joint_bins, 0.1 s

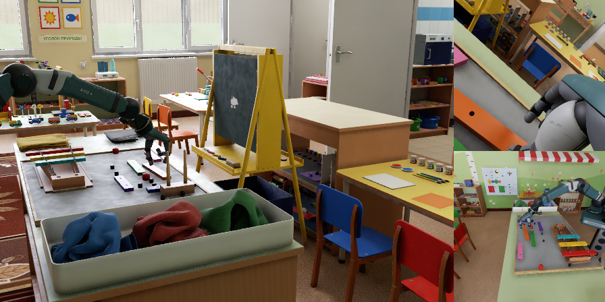R joints -53 54 60 28 9, 504 615 59, -8 7 -99, 70 72 0, 22, tips 15 21 124, 15 73 126, 6 43 74. Torso joints 471. Base. Camera 1193 -979 534, -25 93 -25, 97 26 0

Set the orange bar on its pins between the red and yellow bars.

127 127 129 128 128 58 128 128 128 128 128 128 128 128 128 128 128 128 128
